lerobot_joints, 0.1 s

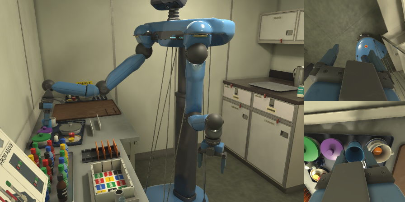R joints 22 45 59 1 -94 -5, 673 -452 954, 16 -5 -99, -29 -96 0, 55. L joints 55 -8 121 0 -113 -35, 246 453 865, 0 0 -100, 34 -94 0, 94. Torso joints 700. Base. Camera 1083 988 1445, -64 -72 -26, -75 67 -1
{"right_j1.pos": 22.0, "right_j2.pos": 45.2, "right_j3.pos": 58.7, "right_j4.pos": 0.8, "right_j5.pos": -93.9, "right_j6.pos": -4.9, "right_grip.pos": 58, "left_j1.pos": 55.0, "left_j2.pos": -8.5, "left_j3.pos": 121.3, "left_j4.pos": 0.0, "left_j5.pos": -112.9, "left_j6.pos": -35.0, "left_grip.pos": 100, "t1.pos": 700.0, "forward.pos": 0.0, "left.pos": 0.0, "turn_left.pos": 0.0}

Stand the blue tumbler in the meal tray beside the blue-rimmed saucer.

{"right_j1.pos": 22.0, "right_j2.pos": 45.2, "right_j3.pos": 58.6, "right_j4.pos": 0.8, "right_j5.pos": -93.8, "right_j6.pos": -4.9, "right_grip.pos": 74, "left_j1.pos": 55.0, "left_j2.pos": -8.5, "left_j3.pos": 121.3, "left_j4.pos": 0.0, "left_j5.pos": -112.9, "left_j6.pos": -35.0, "left_grip.pos": 100, "t1.pos": 700.0, "forward.pos": 0.0, "left.pos": 0.1, "turn_left.pos": 0.0}
